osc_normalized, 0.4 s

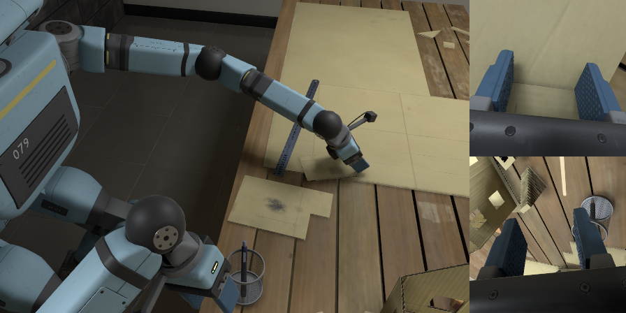R 624 -325 245, 42 -3 -91, -89 20 -42, 50. L 899 278 28, 61 22 -77, 33 -94 0, 64. Camera 710 -612 823, -14 71 -69, 98 19 0

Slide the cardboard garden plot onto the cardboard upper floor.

[0.000, -0.001, 0.000, 0.000, 0.000, 0.000, -0.06, -0.002, 0.035, 0.062, -0.023, 0.030, 0.174, -0.92]
